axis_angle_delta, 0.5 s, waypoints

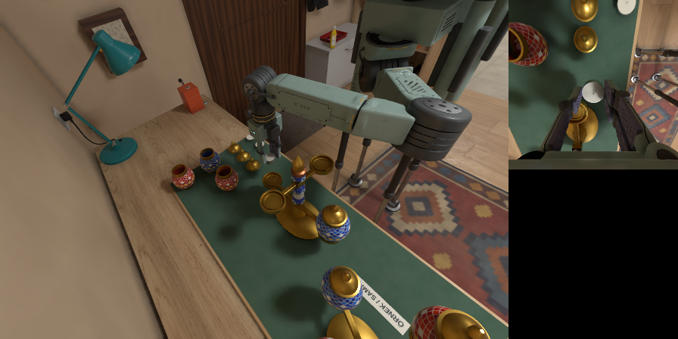R 610 -110 129, 0 0 -100, -100 5 0, 37. Base. Camera 926 312 664, -34 -57 -75, -76 63 -14

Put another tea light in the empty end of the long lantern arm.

position: 4.0 5.5 0.4; rotation: 0.73 -0.22 0.65 0.4; gripper: 3.4
base: 0.0 0.0 0.0
